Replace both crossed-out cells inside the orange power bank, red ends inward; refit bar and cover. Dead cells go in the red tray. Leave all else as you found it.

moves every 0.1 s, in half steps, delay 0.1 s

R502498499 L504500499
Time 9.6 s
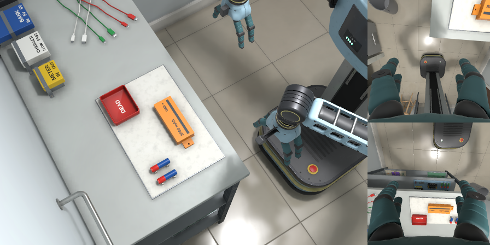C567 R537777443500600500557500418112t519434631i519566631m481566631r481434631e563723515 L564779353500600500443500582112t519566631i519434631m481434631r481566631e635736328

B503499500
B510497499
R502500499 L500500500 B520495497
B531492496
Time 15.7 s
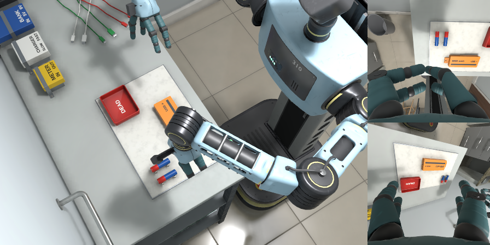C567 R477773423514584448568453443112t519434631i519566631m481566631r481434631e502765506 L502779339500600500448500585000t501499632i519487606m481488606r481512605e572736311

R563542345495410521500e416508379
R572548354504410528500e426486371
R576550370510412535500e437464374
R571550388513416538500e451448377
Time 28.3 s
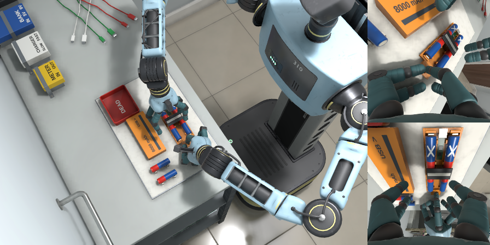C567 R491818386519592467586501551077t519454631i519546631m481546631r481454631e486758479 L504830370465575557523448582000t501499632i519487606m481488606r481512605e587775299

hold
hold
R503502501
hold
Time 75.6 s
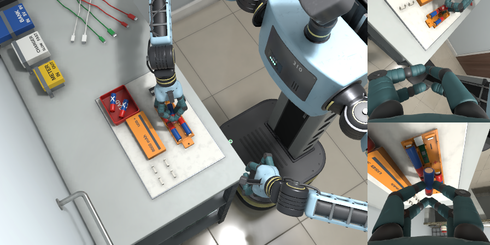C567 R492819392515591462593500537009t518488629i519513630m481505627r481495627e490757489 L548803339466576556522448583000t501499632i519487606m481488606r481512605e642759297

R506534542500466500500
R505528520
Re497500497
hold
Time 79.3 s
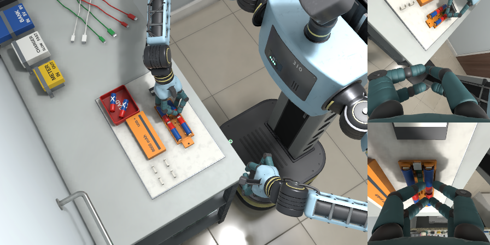C567 R492824398518594472585500552014t518486629i519516630m481508628r481492628e490758488 L547803339466576556522448583000t501499632i519487606m481488606r481512605e642759297

R496496512554502532500t500498501i500502500m500507502r500493502
R493500511548502530500t501497502i500502501m500508503r500492503
R496500508533502520500m500506502r500494502
Rm500504501r500496501
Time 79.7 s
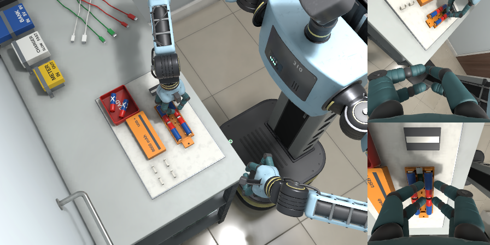C567 R491824400503600495586500551018t518483630i519517631m481515630r481486630e486753479 L547803339466576556522448583000t501499632i519487606m481488606r481512605e642759297

R499500504t500499500r500497501
hold
hold
hold
hold
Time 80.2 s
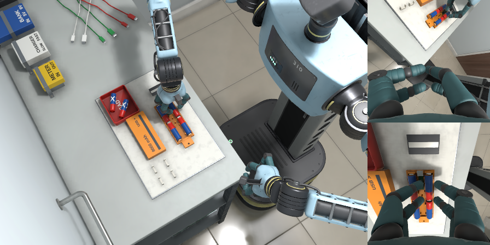C567 R491824400500600500586500551020t519482631i519518631m481517631r481482631e485752475 L548803339466576556522448583000t501499632i519487606m481488606r481512605e642759297

hold
R503500501 L503500501
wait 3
R503502501t500504501i500495500m500496501r500505500
R503504501
R503506501t500505500i500495500m500496500r500506500
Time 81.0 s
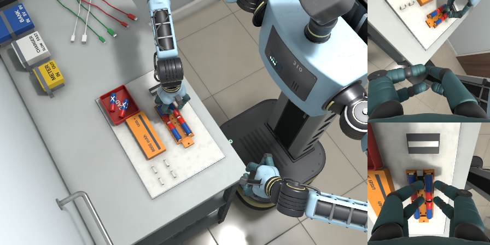C567 R491824400500600500586500551016t519484631i519516631m481516631r481484631e485752475 L548803339466576556522448583000t501499632i519487606m481488606r481512605e642759297

R501506502t500506500i500494500m500494500r500506500
R501508502t500506500i500495500m500494500r500505500
R501508502t500506500i500494500m500495500r500506500
R501512502t500506500i500494500m500494500r500506500
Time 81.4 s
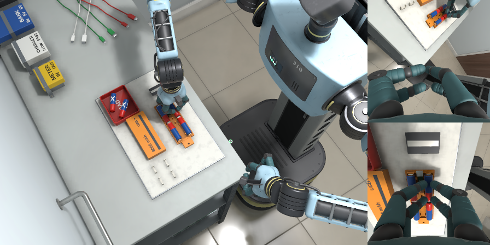C567 R491826400500600500586500551001t519492632i519509631m481509631r481491631e485753475 L548803339466576556522448583000t501499632i519487606m481488606r481512605e642759297

R501516502t500502499i500498499m500498499r500502499
R501520502t500512495i500484492m500483492r500516492
R503524501t500517491i500476486m500475486r500524486
Rt500512494i500483491m500482491r500517491
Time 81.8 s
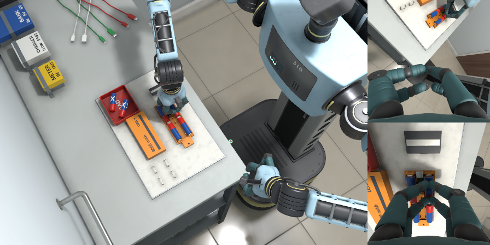C567 R491827400499600500586501552000t519494631i519507631m481507631r481494631e485753474 L548803339466576556522448583000t501499632i519487606m481488606r481512605e642759297

R503518501t500508496i500489495m500489495r500510495
R501498502501500497500t500507497i500491496m500491496r500509496
R495478498
R469474483
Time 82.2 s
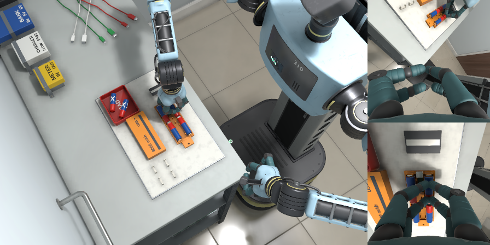C567 R491827400500600500586500552000t519494631i519506631m481507631r481494631e485753474 L548803339466576556522448583000t501499632i519487606m481488606r481512605e642759297

R446480468m500490496e495490468
R450502471t500507498i500489496m500489496r500510496
R468522481t500508497i500488495m500488495r500511495
R487532494t500509496i500487494m500487494r500513494
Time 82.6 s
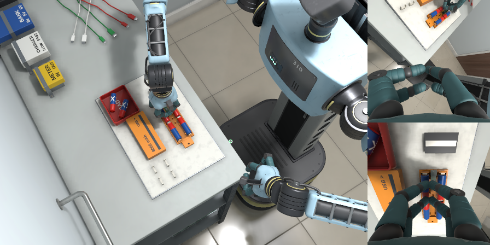C567 R483826396501600501586499552000t519495631i519506631m481506631r481494631e484753470 L548803338466576556522448583000t501499632i519487606m481488606r481512605e642759297

R498532501t500509495i500485493m500486493r500514493
Rt500509495i500484492m500485492r500515492
R503524503t500505498i500489496m500490496r500510496
R501524504i500491496m500492496r500508496
